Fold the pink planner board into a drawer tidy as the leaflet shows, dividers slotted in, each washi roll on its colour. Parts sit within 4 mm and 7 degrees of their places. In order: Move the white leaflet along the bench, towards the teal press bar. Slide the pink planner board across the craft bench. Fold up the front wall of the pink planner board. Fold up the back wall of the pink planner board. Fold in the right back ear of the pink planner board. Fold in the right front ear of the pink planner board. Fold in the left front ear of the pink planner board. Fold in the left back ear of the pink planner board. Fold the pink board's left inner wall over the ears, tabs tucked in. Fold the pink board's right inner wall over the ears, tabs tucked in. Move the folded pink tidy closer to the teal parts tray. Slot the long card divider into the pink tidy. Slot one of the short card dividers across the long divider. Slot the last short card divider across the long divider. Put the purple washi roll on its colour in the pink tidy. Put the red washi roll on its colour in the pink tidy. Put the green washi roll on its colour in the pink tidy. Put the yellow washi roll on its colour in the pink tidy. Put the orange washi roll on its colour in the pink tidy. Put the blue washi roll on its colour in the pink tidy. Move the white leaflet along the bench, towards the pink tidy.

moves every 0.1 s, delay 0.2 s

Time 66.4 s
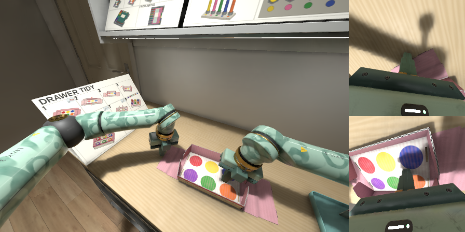C533 R545612311481598509588521458000e615558267 L484612340484598507593512535000e423556316

L504494499498500497500
L504491498497500495500
L505491498496501492500
L506491497496501491500
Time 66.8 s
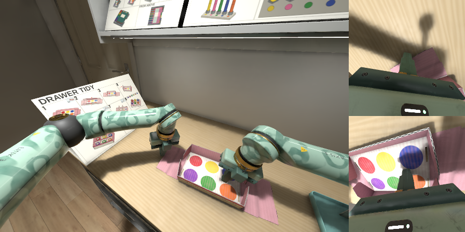C533 R545612311481598509588521458000e615558266 L485611339485599507593512535000e423556316

L507491497495501490500e491510497
L508491496495501490500
L510493495495500489500
L511494495495500489500
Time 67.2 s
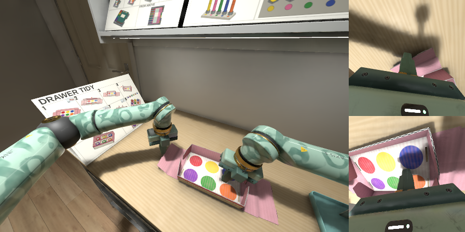C533 R545612311481598509588521458000e615558266 L486607339497600501594503534000e419557315

L511495495495501490500
L511497495496502491500
L510499495497507492500
L509500496499513492500
